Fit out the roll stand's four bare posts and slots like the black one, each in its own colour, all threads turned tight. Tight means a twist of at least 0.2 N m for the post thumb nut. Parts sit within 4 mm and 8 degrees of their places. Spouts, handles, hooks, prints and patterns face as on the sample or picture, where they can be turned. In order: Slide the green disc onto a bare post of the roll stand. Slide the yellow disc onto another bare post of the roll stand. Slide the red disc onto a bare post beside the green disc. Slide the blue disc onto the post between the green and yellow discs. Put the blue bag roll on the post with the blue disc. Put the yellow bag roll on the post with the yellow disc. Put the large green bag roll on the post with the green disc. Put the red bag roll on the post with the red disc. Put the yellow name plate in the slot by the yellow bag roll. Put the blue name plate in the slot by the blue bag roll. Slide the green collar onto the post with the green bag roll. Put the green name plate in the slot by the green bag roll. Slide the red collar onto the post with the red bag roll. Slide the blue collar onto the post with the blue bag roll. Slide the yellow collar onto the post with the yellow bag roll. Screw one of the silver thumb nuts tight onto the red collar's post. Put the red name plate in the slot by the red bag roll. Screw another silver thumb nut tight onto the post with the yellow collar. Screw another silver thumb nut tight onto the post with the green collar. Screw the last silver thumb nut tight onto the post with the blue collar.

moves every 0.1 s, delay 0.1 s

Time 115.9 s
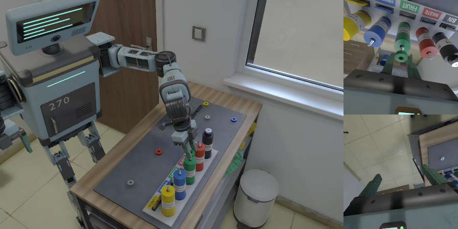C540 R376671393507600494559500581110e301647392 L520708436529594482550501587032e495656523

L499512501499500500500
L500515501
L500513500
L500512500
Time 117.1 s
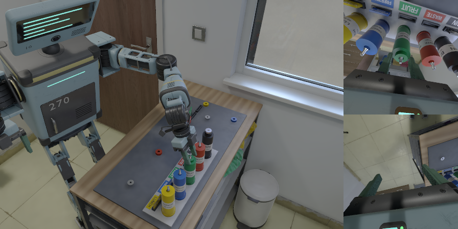C540 R376671393507600495559500581110e301647392 L520716437529594481550502587044e495660524

L500495500
L500486499
L500475502
L500469508500498500500e503482507
L502474521501497500522
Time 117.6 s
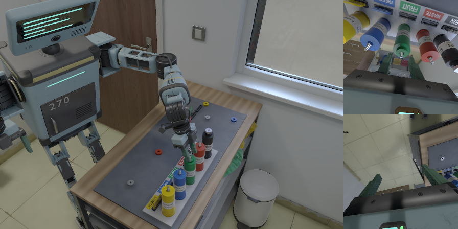C540 R376671393507600495559500581110e301647392 L520710437529594481550502587044e495658525

L502490538501497500500
L503504549500497500500
L504513552500497501500
L504516552500497501500
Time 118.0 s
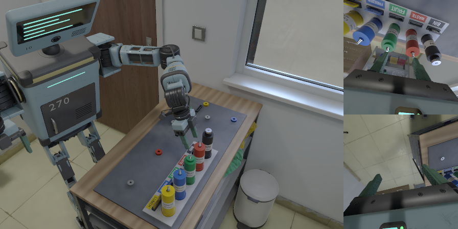C540 R376671393508600495559500581110e301647392 L521705455530594483546501589066e501655544

L503516551500496501500e504504548
L502516551501497501500
L503515551501497500500
L504517552501497500500
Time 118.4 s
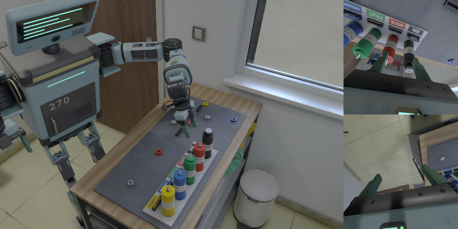C540 R376670393508600495559500581110e301647392 L523712477531594485541502591066e502658566

L504515550500497501500
L503515551500497501500
L503515551500497500500
L503515551501497500500
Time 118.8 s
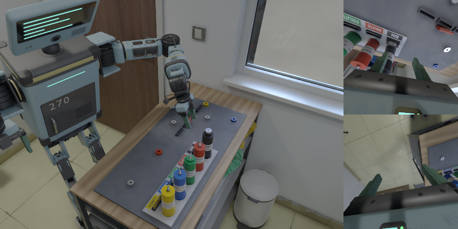C540 R376671393507600495559500581110e301647392 L525719500531594486537502593066e497661587

L503516551501497501500
L503516551500497501500
L503516552500497500500
L503515551501497500500
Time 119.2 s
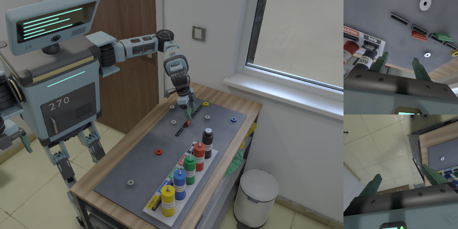C540 R376671393507600495559500581110e301647392 L526726522531594488532502595066e487663606

L503515551501497500500
L503516548500497500500
L503517545500497501500e475503527
L502517535
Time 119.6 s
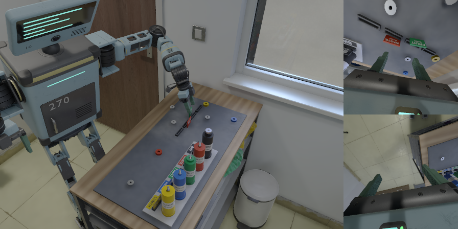C540 R376671393508600495559500581110e301647392 L528733544532594490528501596066e475663619

L501517519500498500500
L501512507
hold
L500501500
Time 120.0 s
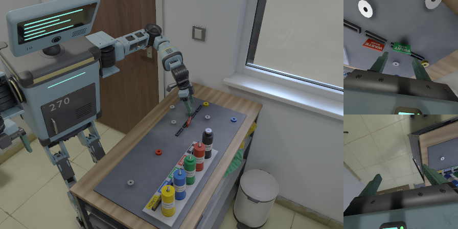C540 R376670393507600494559500581110e301647392 L529739552531594490526501597066e473664621

hold
L500500500
L500505500
L500514500
L500519500
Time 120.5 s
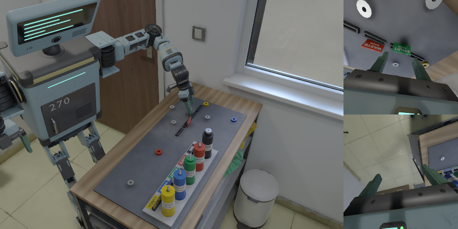C540 R376671393507600494559500581110e301647392 L529741552531594490526501597066e474664620

L500519500
L501514500
L500508500
hold
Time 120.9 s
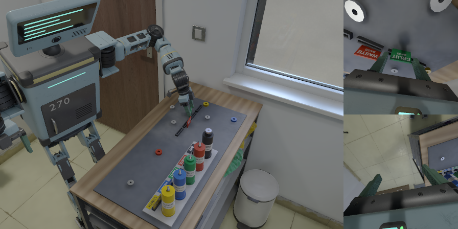C540 R376671393507600495559500581110e301647392 L529748552531594490526501597066e476664618

hold
L500500500500500500484
hold
hold
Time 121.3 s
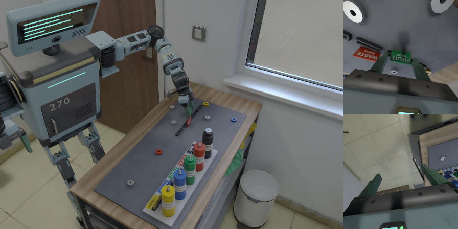C540 R376671393507600494559500581110e301647392 L529749552531594490526501597054e476664618

hold
L500498500
L500491500500500500496
L500481500
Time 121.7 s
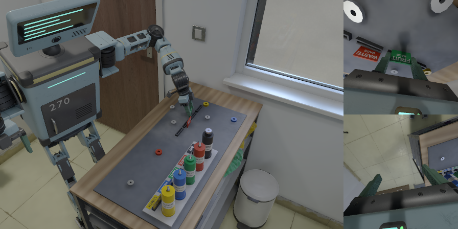C540 R376671393507600495559500581110e301647392 L529747552532594490526501597053e475664619

L500470499500501500500
L500462497500502500500
L497461486500503500500
L495465472500504500500
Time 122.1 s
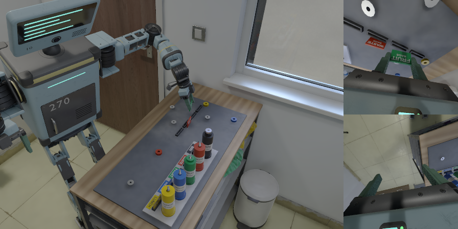C540 R376670393507600494559500581110e301647392 L528732549531594489529501596053e473663621

L493480459500504500500
L492495452500503500500
L492504449500503500500
L491506448500503500500e531499461
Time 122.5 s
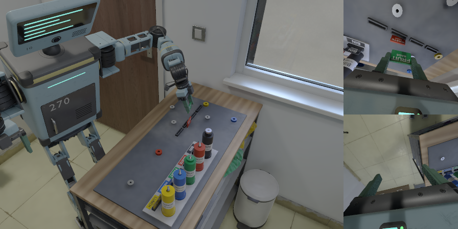C540 R376671393507600495559500581110e301647392 L525727532531594488533501594053e481663614

L491506449500503500500
L492504449500503500500
L490508450500503500500
L491506449499503500500
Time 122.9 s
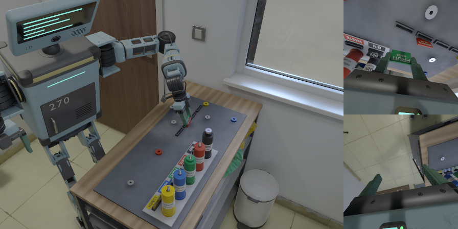C540 R376671393507600495559500581110e301647392 L520730507530594487538501593053e496663590

L491506449500503500500
L491505449500503500500
L491505449499504500500e509501451
L491506449499503500500
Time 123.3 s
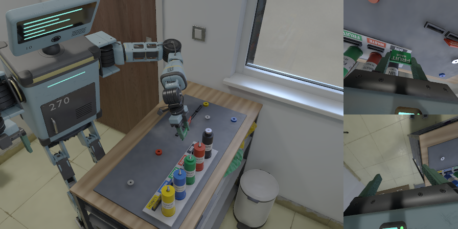C540 R376671393507600494559500581110e301647392 L516732484529595485542501591053e502665569

L491505449500503499500
L490506450500503500500
L491505449499503500500
L491506450500503500500e493504451
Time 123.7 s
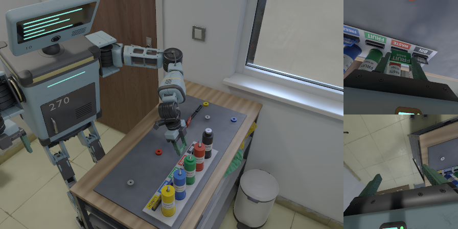C540 R376671393507600494559500581110e301647392 L512734464528595484545501589053e502666552

L492508453500503500500e490503454
L493509459499503499500
L495512474
L498514488500501500500
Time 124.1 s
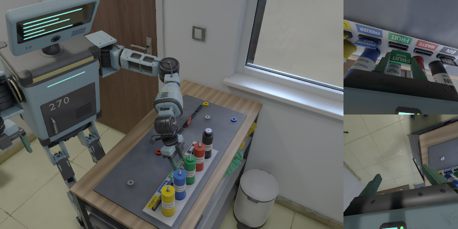C540 R376671393507600494559500581110e301647392 L508739444528595483549501587053e497670530

L500509497
hold
hold
hold
hold
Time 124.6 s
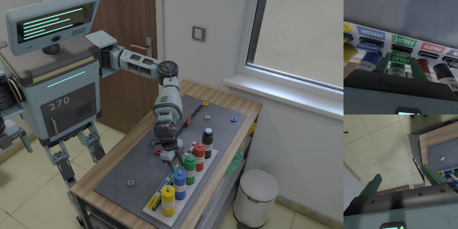C540 R376671393507600494559500581110e301647392 L508741443527595483550501587053e496671528

L500502500
L500504500500500499500
L500505500
L500505500
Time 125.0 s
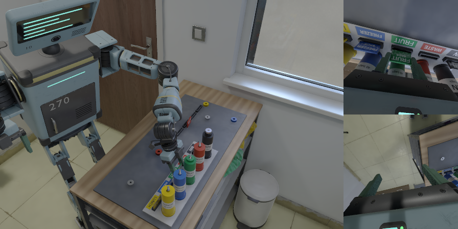C540 R376671393507600495559500581110e301647392 L508743443528594483550501587053e496672528

L500506500
L500506500
L500505500
L500504500
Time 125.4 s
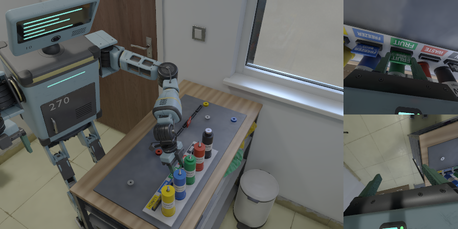C540 R376671393507600495559500581110e301647392 L508745443528594483550501587053e496673528

hold
hold
L500500500
hold
L500500500500500500512
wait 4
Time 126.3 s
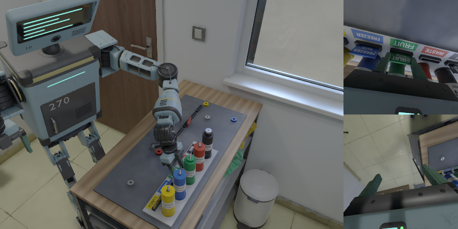C540 R376671393507600495559500581110e301647392 L508746443528594483549501587053e496674528

hold
L500499500
L500491500
L500482500
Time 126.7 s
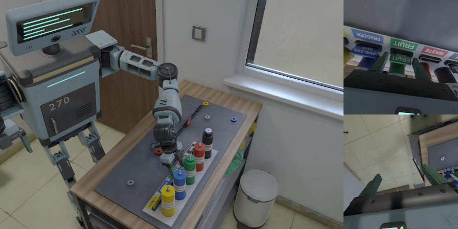C540 R376671393507600495559500581110e301647392 L508744443528594483550501587065e496673528

L499474501501500502500
L496472506502500504481e504483505
L488479518504500507500e506485514
L478490532505500509500e508492523
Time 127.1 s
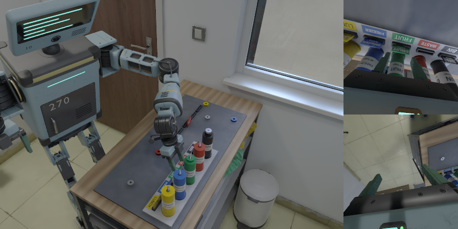C540 R376671393507600495559500581110e301647392 L505734447523596486550501587046e498667532

L474502540505500509500e508499528
L473512542505500509500e507504529
L472517542505500508500e505507528
L472518541505500507500e504508528
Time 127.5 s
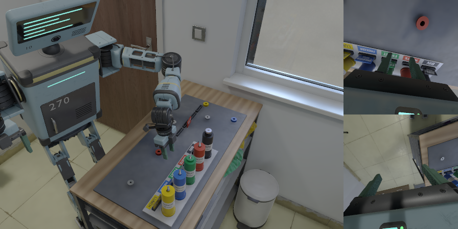C540 R376671393507600495559500581110e301647392 L494737465510599493550501587046e501668544

L475517537504500507500e502507525
L478519533504500507500e501508520
L486518521503500505500
L493516510502500504500
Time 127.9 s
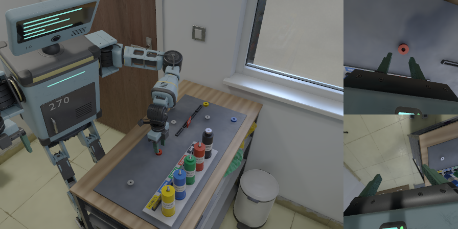C540 R376671393507600495559500581110e301647392 L485745479502600498550501587046e502671553

L498508502501500502500
hold
hold
hold
L500507500
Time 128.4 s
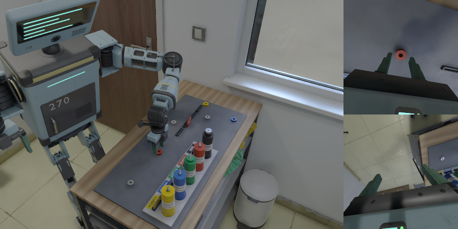C540 R376671393507600494559500581110e301647392 L484747479500600499550501587046e501672553

L500513499
L500514500
L500510500
L500507500
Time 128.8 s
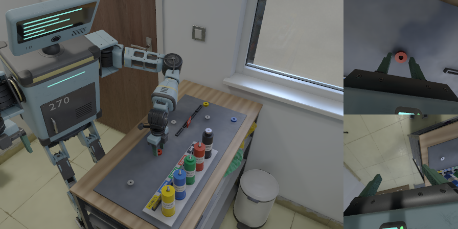C540 R376671393507600495559500581110e301647392 L484752479500600499550501587046e501675552

hold
hold
L500500500500500500481
hold
